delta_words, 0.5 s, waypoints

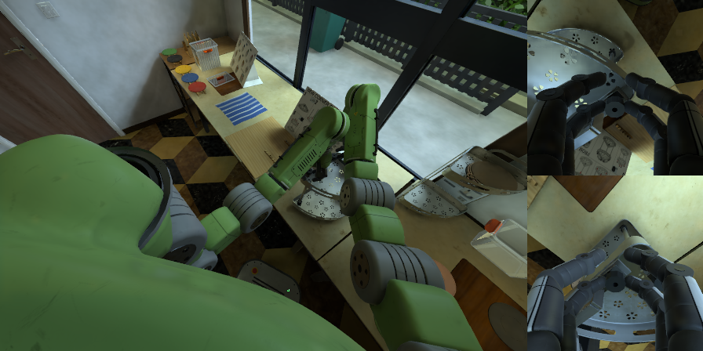R 295 576 475, 0 100 0, 99 0 -14, 19, tips 18 -17 147, 18 17 147, -18 18 146, -18 -18 147. L 178 576 364, 1 100 0, -99 1 14, 20, tips 18 18 146, 18 -18 147, -18 -18 146, -18 18 147. Base. Camera 898, 0 85 53, 100 0 0

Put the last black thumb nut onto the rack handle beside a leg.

R down 1 close 17t500509496i500487495m500487495r500513495 L left 9 down 1 away 5 cw 35 close 12t500493498i500510497m500510497r500489497 B500500500
